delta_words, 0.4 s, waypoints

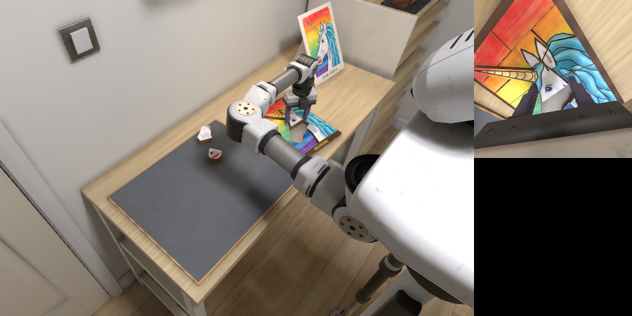R 225 803 927, -1 100 0, 98 1 22, 62. Base. Camera 842, 0 74 67, 100 0 0

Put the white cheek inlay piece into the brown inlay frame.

R left 2 up 16 ccw 1 B500500500
